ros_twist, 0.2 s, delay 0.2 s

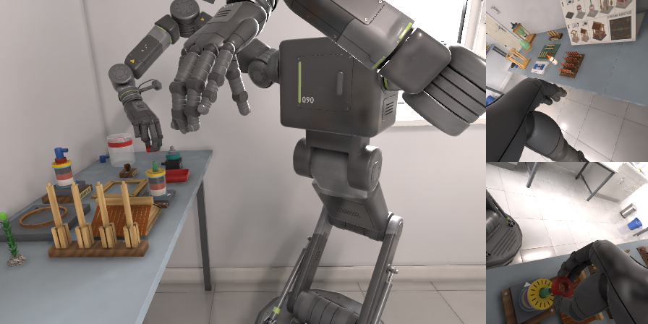R 341 -416 180, -1 0 -100, 11 99 0, 24, tips 15 23 124, 24 62 126, 6 63 125, -10 42 56, -22 42 51. L 550 91 352, 0 0 -100, -100 0 0, 96, tips 15 12 123, 21 -106 124, 4 -106 125, -13 -107 122, -28 -104 102. Base. Camera 837 397 419, -71 -64 -31, -66 75 -3

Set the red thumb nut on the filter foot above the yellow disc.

right_twist: {linear: {x: -0.001, y: 0.001, z: -0.082}, angular: {x: 0.00, y: 0.00, z: 0.00}}
right_gripper: {position: 0.009}
right_thumb: {thumb_x: 0.000, thumb_y: 0.000, thumb_z: 0.000}
right_index: {index_x: 0.000, index_y: 0.000, index_z: 0.000}
right_middle: {middle_x: 0.000, middle_y: 0.000, middle_z: 0.000}
right_ring: {ring_x: 0.000, ring_y: 0.000, ring_z: 0.000}
right_little: {little_x: 0.000, little_y: 0.000, little_z: 0.000}
left_twist: {linear: {x: 0.000, y: 0.000, z: 0.000}, angular: {x: 0.00, y: 0.00, z: 0.00}}
left_gripper: {position: 0.096}
left_thumb: {thumb_x: 0.000, thumb_y: 0.000, thumb_z: 0.000}
left_index: {index_x: 0.000, index_y: 0.000, index_z: 0.000}
left_middle: {middle_x: 0.000, middle_y: 0.000, middle_z: 0.000}
left_ring: {ring_x: 0.000, ring_y: 0.000, ring_z: 0.000}
left_little: {little_x: 0.000, little_y: 0.000, little_z: 0.000}
cmd_vel: {linear: {x: 0.000, y: 0.000}, angular: {z: 0.00}}
